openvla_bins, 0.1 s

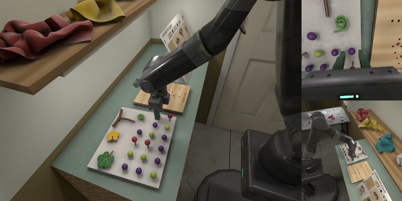R 34 56 704, 6 72 69, 29 -67 68, 36. Base. Camera 583, -6 -72 -69

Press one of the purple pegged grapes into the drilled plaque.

128 130 130 128 128 128 83 128 128 128
